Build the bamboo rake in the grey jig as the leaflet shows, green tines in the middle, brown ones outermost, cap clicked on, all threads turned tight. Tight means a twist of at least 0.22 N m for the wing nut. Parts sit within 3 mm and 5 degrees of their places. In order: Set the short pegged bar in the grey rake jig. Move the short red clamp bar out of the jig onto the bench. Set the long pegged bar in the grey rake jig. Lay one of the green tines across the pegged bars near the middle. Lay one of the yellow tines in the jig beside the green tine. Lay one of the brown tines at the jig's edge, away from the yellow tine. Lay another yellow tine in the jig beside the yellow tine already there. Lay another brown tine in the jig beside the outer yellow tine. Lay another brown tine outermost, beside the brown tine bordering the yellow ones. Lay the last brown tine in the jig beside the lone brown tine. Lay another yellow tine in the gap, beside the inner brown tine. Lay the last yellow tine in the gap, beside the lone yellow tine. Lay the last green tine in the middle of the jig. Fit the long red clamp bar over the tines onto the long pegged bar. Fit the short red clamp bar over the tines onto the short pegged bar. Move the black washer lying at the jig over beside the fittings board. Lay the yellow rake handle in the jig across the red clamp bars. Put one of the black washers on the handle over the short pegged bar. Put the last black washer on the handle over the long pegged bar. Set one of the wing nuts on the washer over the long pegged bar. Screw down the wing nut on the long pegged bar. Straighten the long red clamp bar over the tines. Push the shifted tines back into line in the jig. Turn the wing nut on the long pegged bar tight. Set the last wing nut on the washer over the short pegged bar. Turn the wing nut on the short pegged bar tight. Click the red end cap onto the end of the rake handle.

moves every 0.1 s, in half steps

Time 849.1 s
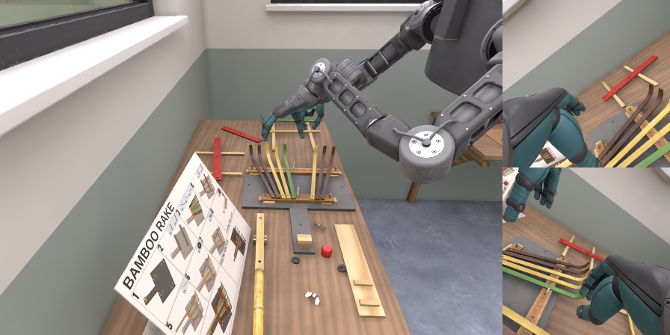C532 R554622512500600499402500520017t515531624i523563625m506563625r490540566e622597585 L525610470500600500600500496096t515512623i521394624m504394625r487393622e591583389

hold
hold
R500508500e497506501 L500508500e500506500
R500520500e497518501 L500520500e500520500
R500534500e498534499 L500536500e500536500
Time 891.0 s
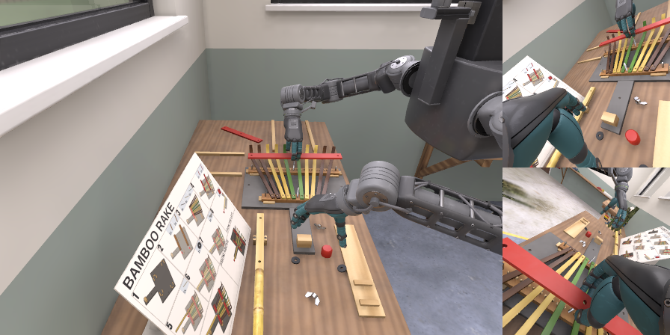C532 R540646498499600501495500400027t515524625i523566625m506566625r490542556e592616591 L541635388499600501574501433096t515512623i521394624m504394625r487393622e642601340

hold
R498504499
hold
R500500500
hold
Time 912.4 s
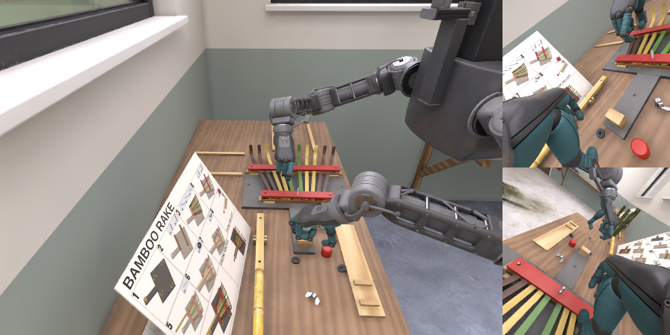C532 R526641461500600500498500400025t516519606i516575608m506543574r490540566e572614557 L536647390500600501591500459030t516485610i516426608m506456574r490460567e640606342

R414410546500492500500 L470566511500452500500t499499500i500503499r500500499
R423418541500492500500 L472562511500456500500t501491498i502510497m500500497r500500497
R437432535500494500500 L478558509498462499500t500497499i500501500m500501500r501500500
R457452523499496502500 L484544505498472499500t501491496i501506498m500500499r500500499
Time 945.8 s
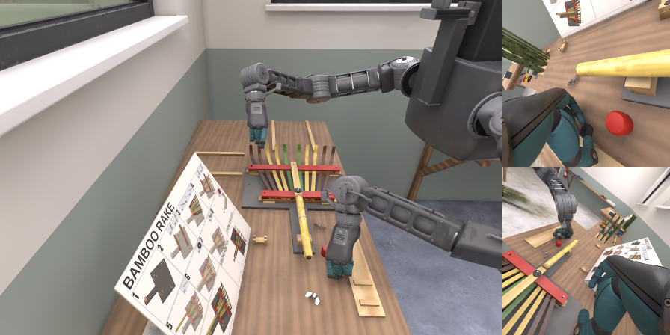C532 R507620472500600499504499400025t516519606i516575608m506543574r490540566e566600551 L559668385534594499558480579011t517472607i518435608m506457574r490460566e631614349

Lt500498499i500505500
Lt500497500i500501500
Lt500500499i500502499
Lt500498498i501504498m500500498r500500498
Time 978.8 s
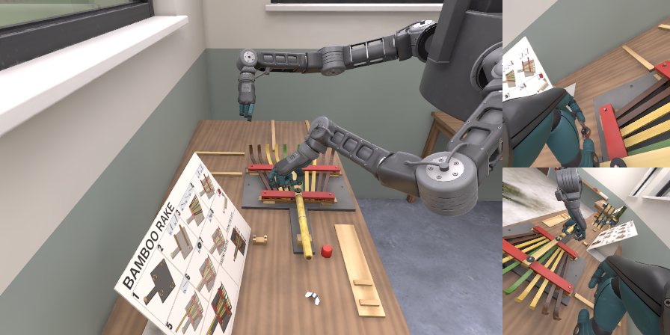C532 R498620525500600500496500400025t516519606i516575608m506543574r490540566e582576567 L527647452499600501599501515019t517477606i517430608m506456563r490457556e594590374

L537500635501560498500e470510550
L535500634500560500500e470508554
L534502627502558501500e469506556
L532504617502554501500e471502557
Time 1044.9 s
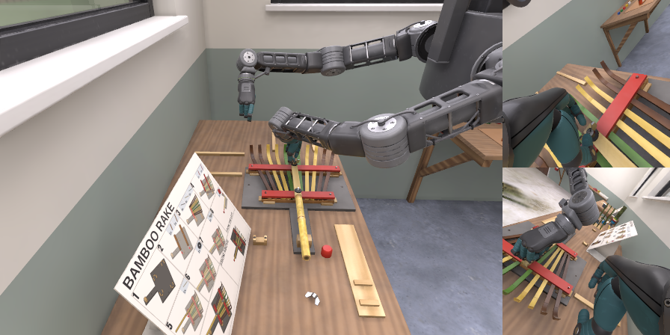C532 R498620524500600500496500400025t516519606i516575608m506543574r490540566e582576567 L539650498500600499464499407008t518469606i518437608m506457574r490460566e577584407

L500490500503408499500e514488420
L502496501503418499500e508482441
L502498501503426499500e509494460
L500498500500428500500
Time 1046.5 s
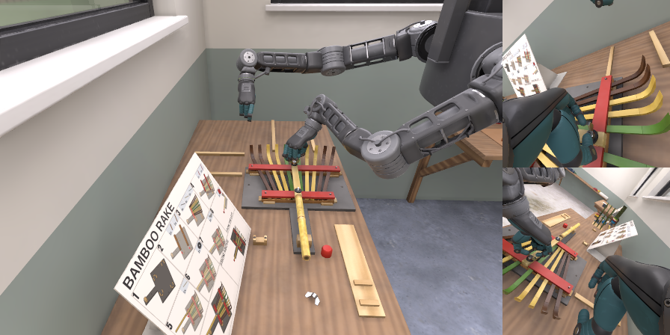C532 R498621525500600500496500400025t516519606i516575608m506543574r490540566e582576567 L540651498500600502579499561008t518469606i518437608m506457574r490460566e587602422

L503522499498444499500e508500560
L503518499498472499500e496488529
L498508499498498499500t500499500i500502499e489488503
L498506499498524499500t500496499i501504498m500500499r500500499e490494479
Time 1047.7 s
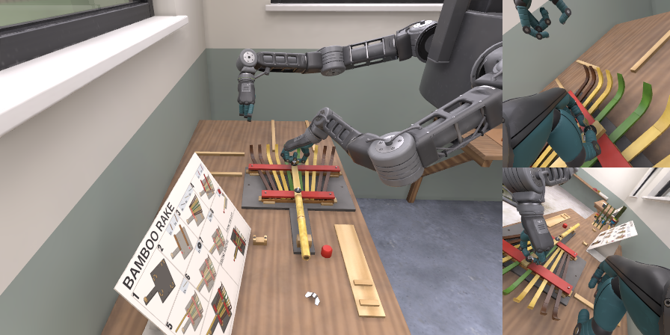C532 R498620524500600500496500400025t516519606i516575608m506543574r490540566e582576567 L539654497500600500594500466005t525467606i518438608m506456568r490460560e582593401

L502502505503550499500
L502502505501526498500t493499499i501502499m500499500r500499500
Lm500500502r500500502
Li500502499m500500503
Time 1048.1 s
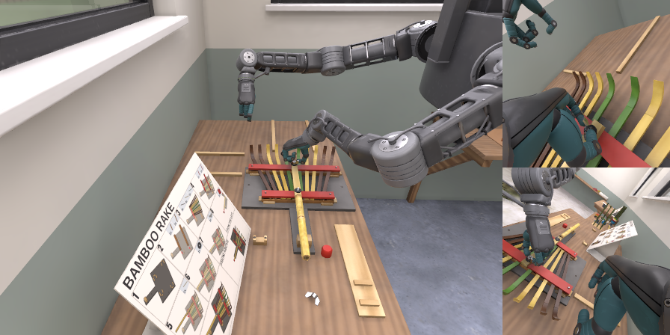C532 R498620524500600500496500400025t516519606i516575608m506543574r490540566e582576567 L539654497500600500588500452005t526467606i518438608m506456568r490459561e582590397

Lm500500503r500500502
Lr500500502
L502502505500496500500m500500502
L504502506500486500500
L504502505501472498500e500510518
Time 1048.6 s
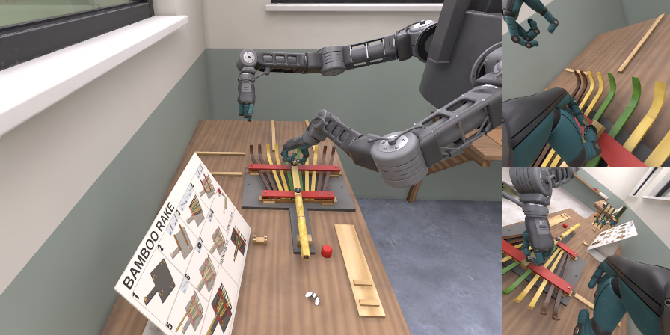C532 R498620524500600500496500400025t516519606i516575608m506543574r490540566e582576567 L539654497500600500590500457005t525467606i518438608m506456571r490459563e582591398

L503500504501458498500
L503500504500444500500m500500499
L503498504500436500500i501503499r500500499
L502492501500438500500e502518553
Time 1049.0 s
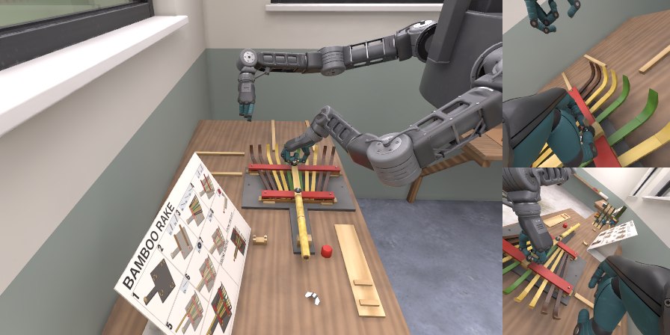C532 R498620525500600500496500400025t516519606i516575608m506543574r490540566e582576567 L540654498500600501600500491005t519467606i518438608m506456570r490459563e583595405

L500482500500446500500i500502499
L498466499499460502500t499506501i499495500m500500501r500500501
L499462488500478500500t498513502i498487500m500500502r500501503
L499466457503498499500t497514502i498485500m500501503r500501504
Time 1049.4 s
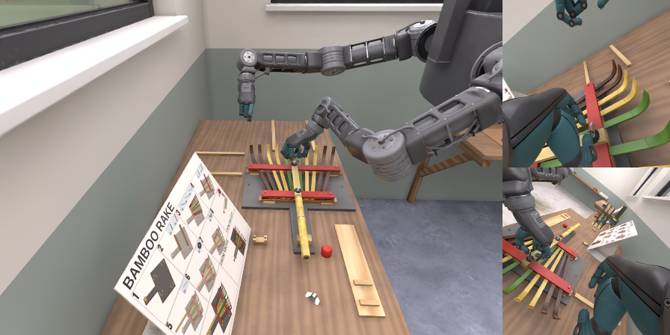C532 R498620525500600500496500400025t516519606i516575608m506543574r490540566e582576567 L540649497500600501598500519013t517472607i517433608m506457571r490459563e583596411

L496478419508512497500t499511501m500500503e510482402
L496488385511522497500t499505499e526476361
L493494368513526496500e546468344
L494500362514528494500t500501499e564462344
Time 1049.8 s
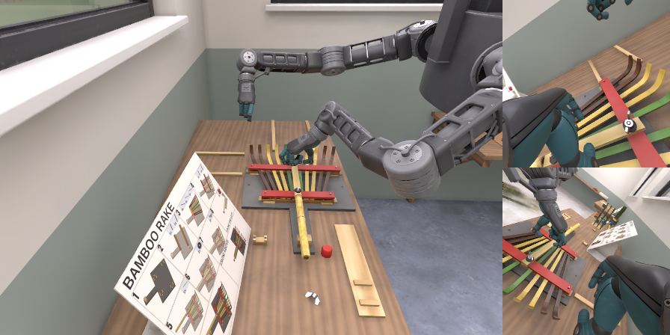C532 R498620525500600500496500400025t516519606i516575608m506543574r490540566e582576567 L539645477503600508600497506028t515483607i516423608m506457574r490460566e588592386

L497500361516528495500e574450354
L495500360516528495500
L495500360514528494500
L494502362514530494500
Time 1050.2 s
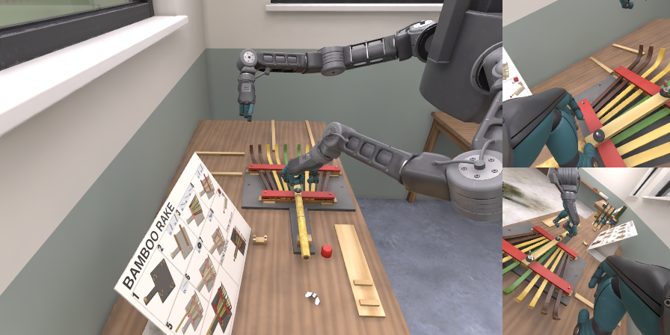C532 R498621525500600500496500400025t516519606i516575608m506543574r490540566e582576567 L538645449509598517599493486028t516483607i516423608m506457574r490460566e604581358

L495502365515530497500
L493500368515528497500
L493500373513526496500
L493500377513524496500
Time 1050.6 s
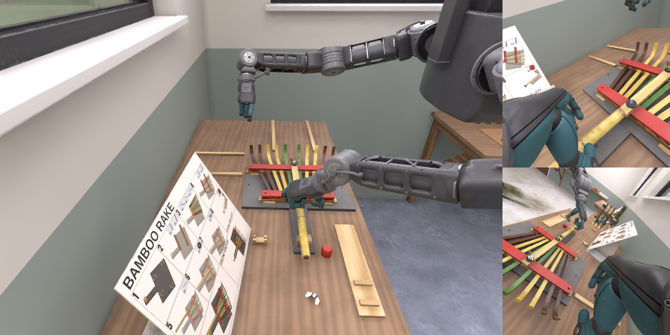C532 R498621525500600500496500400025t516519606i516575608m506543574r490540566e582576567 L537645422516596524594493466028t516483607i516423608m506457574r490460566e618570346

L494502380513524496500
L496502377514526494500
L495502369516530495500
L494502367518530496500
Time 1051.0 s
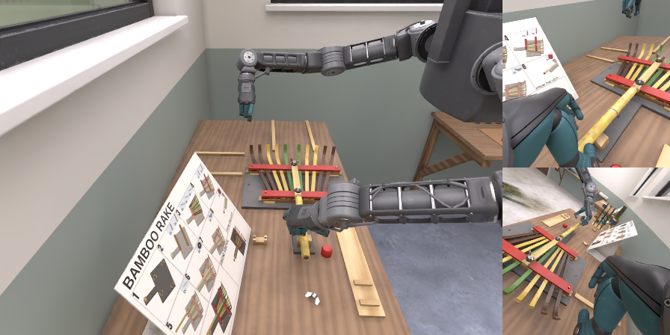C532 R498620525500600500496500400025t516519606i516575608m506543574r490540566e582576567 L535646396525592530586494449028t516483607i516423608m506457574r490460566e623568343

L493508368515530497500e475520514
L495522383513526497500e457526523
L493532400511522497500
L495546417509518496500
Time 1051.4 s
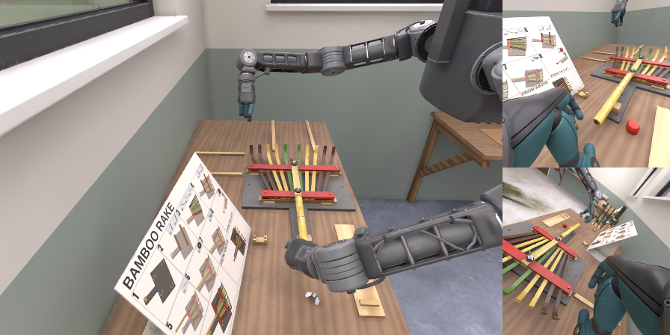C532 R498620525500600500496500400025t516519606i516575608m506543574r490540566e582576567 L534649371533588534575498434028t516483607i516423608m506457574r490460566e616573348

L497560440505514498500
L499570462503508499500
L500560482
L501540494
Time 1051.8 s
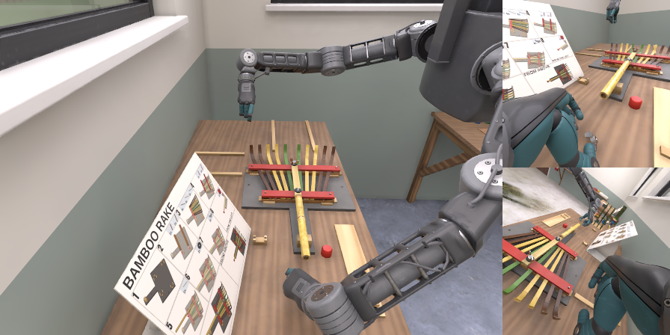C532 R498620525500600500496500400025t516519606i516575608m506543574r490540566e582576567 L533661363536586535570500429028t516483607i516423608m506457574r490460566e604583359

L500520496
hold
hold
L502500501
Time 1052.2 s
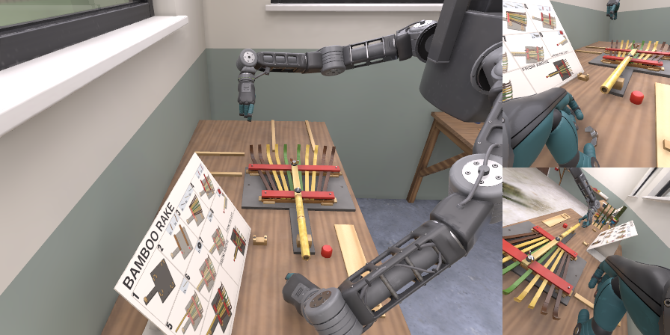C532 R498620525500600500496500400025t516519606i516575608m506543574r490540566e582576567 L533664363536587535570500429028t516483607i516423608m506457574r490460566e603585361

L505510503
L511520505500502500500
L512526508
L509522509
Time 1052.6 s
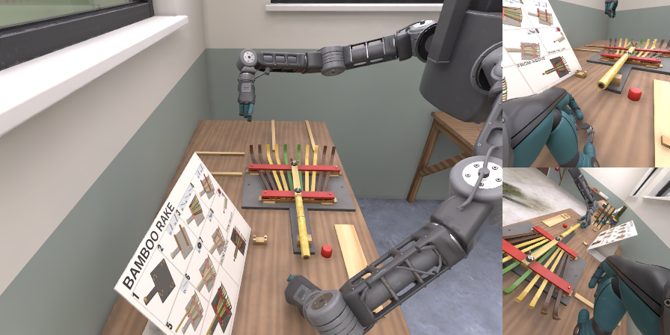C532 R498620525500600500496500400025t516519606i516575608m506543574r490540566e582576567 L535667363536587534570500428028t516483607i516423608m506457574r490460566e603586361

L506514505
hold
hold
Lt501495500i501505500
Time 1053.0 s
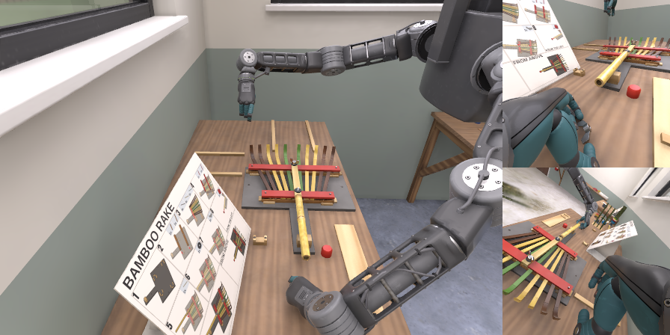C532 R498620525500600500496500400025t516519606i516575608m506543574r490540566e582576567 L536669364536587534570500428028t516483607i516424607m506457574r490460566e604587361

hold
Li501505500
Lt500497500i500505500
hold
Lt500502500i500501500
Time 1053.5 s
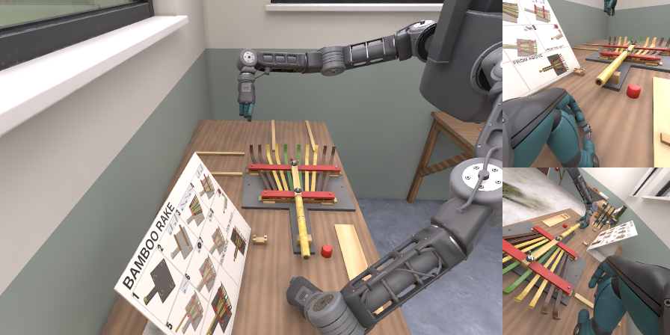C532 R498620525500600500496500400025t516519606i516575608m506543574r490540566e582576567 L536669364536587534570500428020t517478607i517430608m506457574r490460566e604587361

Lt500499499i501502499m500500497r500500497
hold
Lt500495499i500504499m500500497r500500497
Lm500500497r500500497
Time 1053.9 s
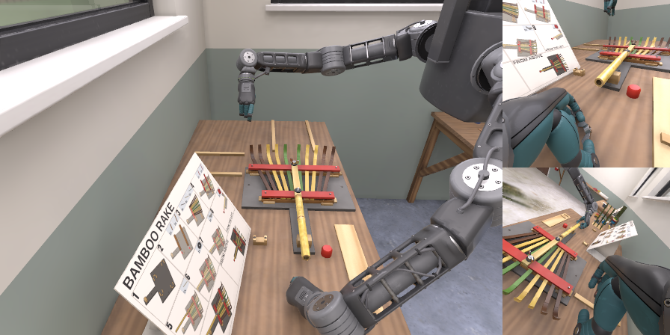C532 R498620525500600500496500400025t516519606i516575608m506543574r490540566e582576567 L536669364536587534570499428020t517478606i517430607m506456571r490460563e604587361

Li500505499m500500497r500500497
Lm500500497r500500497
Lm500500497r500499497
L500500500m500500497
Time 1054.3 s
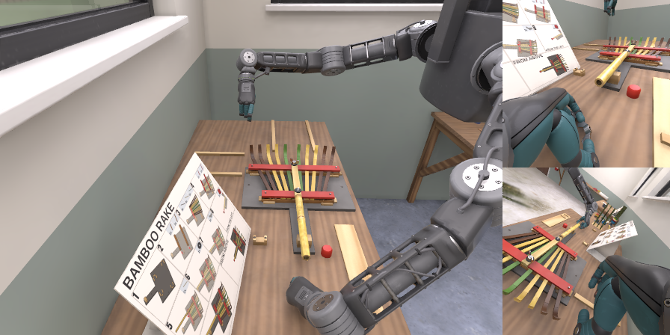C532 R498620525500600500496500400025t516519606i516575608m506543574r490540566e582576567 L536669364536587534570500428019t517478607i517431608m507456567r490460559e604587361

L500490500
L500474500498500499500m500499498r500499499
L497454501493496501500
L493440505485490503500
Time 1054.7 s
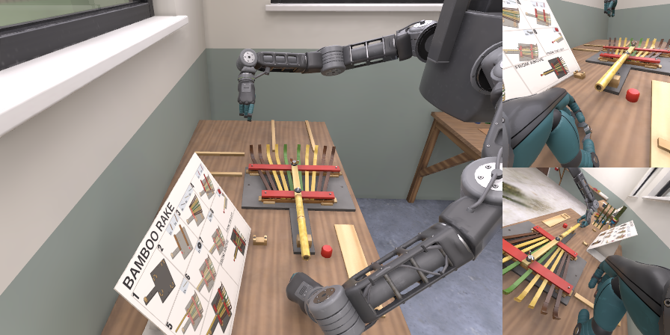C532 R498620525500600500496500400025t516519606i516575608m506543574r490540566e582576567 L536664364536587533570498429019t517477607i517431608m507456564r490458558e608583356

L487446512469482504500e560430436
L481462520457474505500
L477480527452470507500
L476490530449468508500
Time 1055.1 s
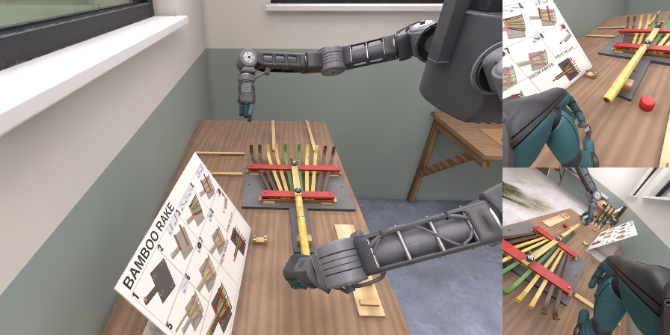C532 R498620525500600500496500400025t516519606i516575608m506543574r490540566e582576567 L532656366529595513581483444019t517477607i517431608m507455564r490458558e618570346

L474496529446468509500
L472496528446470509500e483478503
L471498526446468509500
L468498527442466509500
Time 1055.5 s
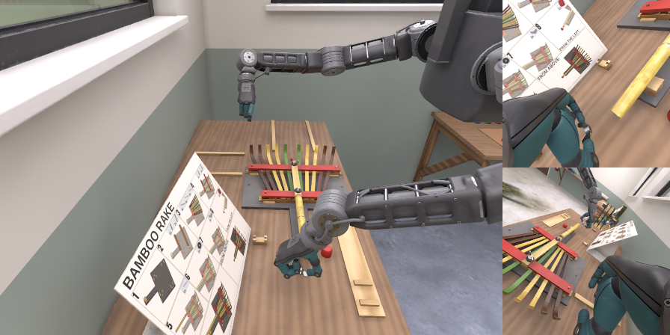C532 R498620525500600500496500400025t516519606i516575608m506543574r490540566e582576567 L527655371524595482592472472019t517477607i517431608m507455564r490458558e616566346

L466502527439464509500
L463502528436462510500
L464502527434460511500
L464502527434460511500
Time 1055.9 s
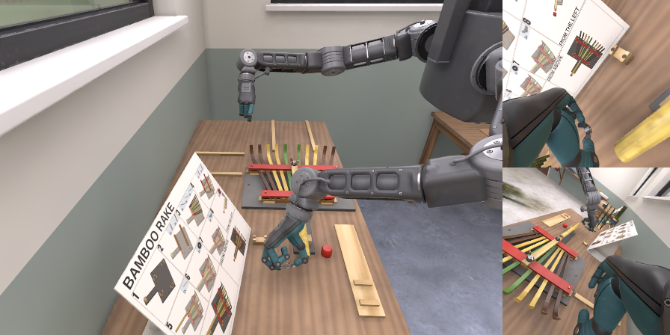C532 R498620525500600500496500400025t516519606i516575608m506543574r490540566e582576567 L520655376526582450596475509019t517477607i517431608m507455564r490458558e601572356

L464506527435462509500
L467514526438464507500e412546628
L470526523443466507500e426550642
L477542515454474506500
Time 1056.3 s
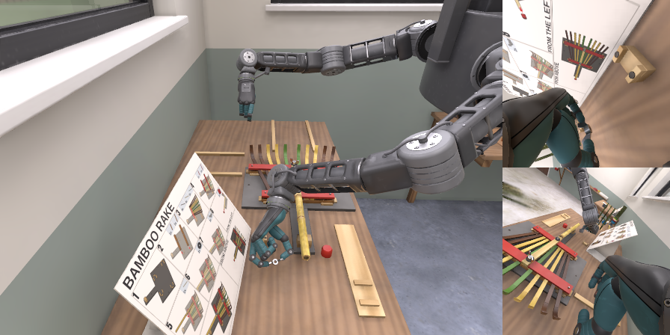C532 R498620525500600500496500400025t516519606i516575608m506543574r490540566e582576567 L513656380537558428591492541019t517477607i517431608m507455564r490458558e585581381

L487554512470482502500
L498550504484490501500
L502536501t500498499i501503499
L502518496t500499500i500501500
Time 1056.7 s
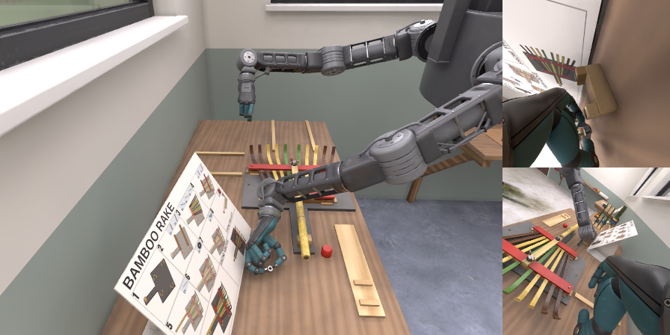C532 R498620525500600500496500400025t516519606i516575608m506543574r490540566e582576567 L511665382542548423587501549020t517477607i517431608m507455564r490458558e582590399

Lt500501500i500499500
Lt499504500i499497500
Lt499506500i499494499m500500501
Lt499506500i499493500m500501505r500501504
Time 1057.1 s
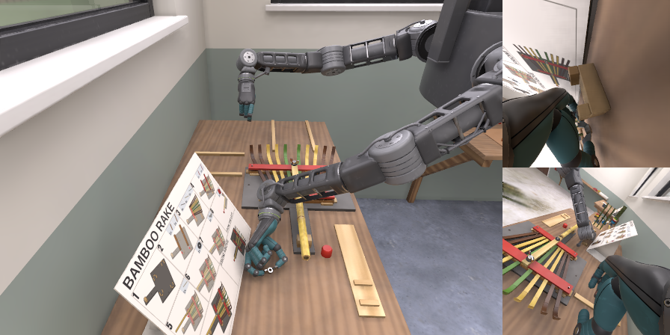C532 R498620525500600500496500400025t516519606i516575608m506543574r490540566e582576567 L511666381542548423587500549025t516481607i517427608m506455564r490458558e582590399

Lt500502500i500496500m500500506r500501505
Lm500500506r500501506
Lm500500505r500501504
L500500500504500502500r500501503
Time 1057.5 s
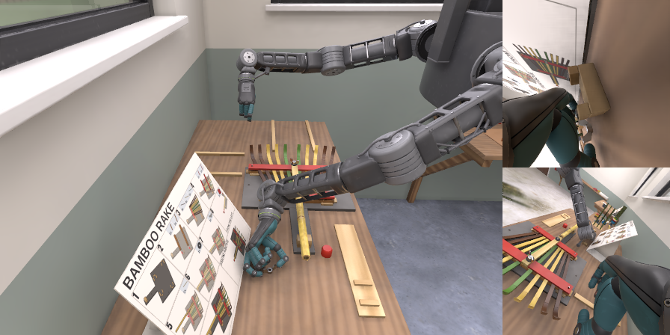C532 R498620525500600500496500400025t516519606i516575608m506543574r490540566e582576567 L511666381542548423587500549029t516483607i516423608m506456572r490460564e582591399

L500500500511500505500r500500502
L500500500520500513500m500500501
L500498500531500518500
L500498500544498524500
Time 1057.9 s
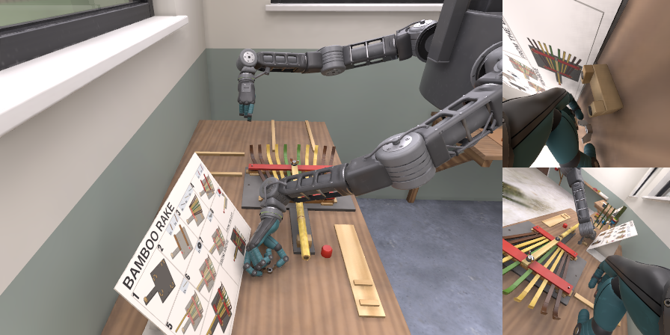C532 R498620525500600500496500400025t516519606i516575608m506543574r490540566e582576567 L511666382538561431587501548029t516483607i516423608m506456574r490460566e583588390

L500496500553498529500
L501498498557500534500e549472399
L501498498559500534500
L501500498560500533500
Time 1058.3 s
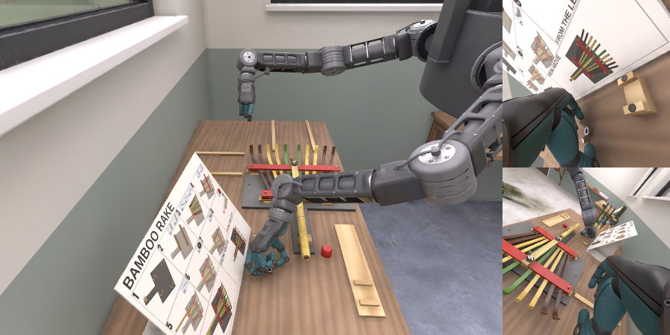C532 R498620525500600500496500400025t516519606i516575608m506543574r490540566e582576567 L511667383521589461587501549029t516483607i516423608m506456574r490460566e592583371

L501500498556500531500
L503502499547500526500
L501502498537500521500
L500502500524500514500
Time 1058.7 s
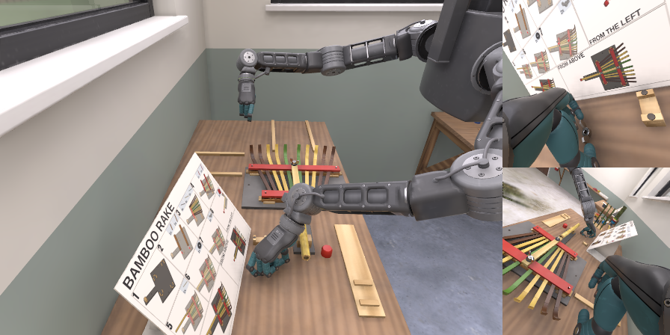C532 R498621525500600500496500400025t516519606i516575608m506543574r490540566e582576567 L510667384504600493587500549029t516483607i516423608m506456574r490460566e603581359

L500502500515500510500
hold
hold
hold
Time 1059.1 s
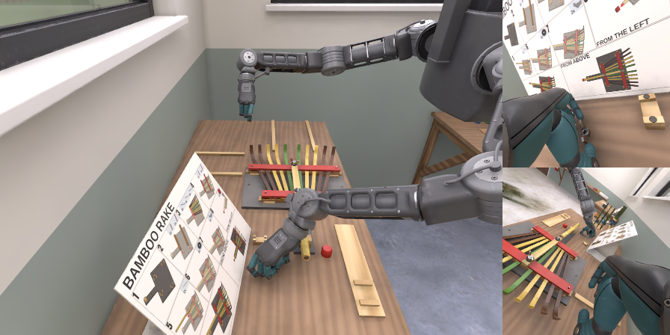C532 R498620525500600500496500400025t516519606i516575608m506543574r490540566e582576567 L510668384499600500587500549029t516483607i516423608m506456574r490460566e606581357

L500500500500506500500
L501502498500510500500
L502502496501512498500
L501502498503512499500
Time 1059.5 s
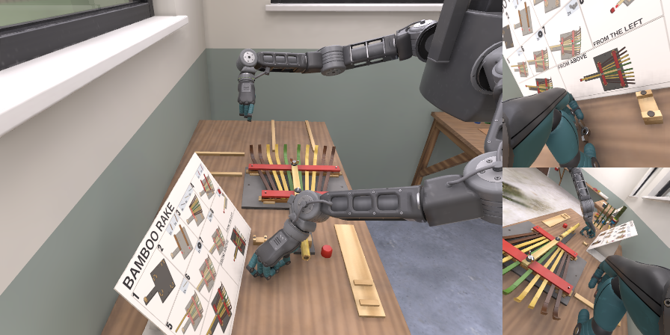C532 R498621525500600500496500400025t516519606i516575608m506543574r490540566e582576567 L510668384500600501590500543029t516483607i516423608m506456574r490460566e606580356

L501500498502508501500
L501500498500504500500
hold
Lt500494499i500505500
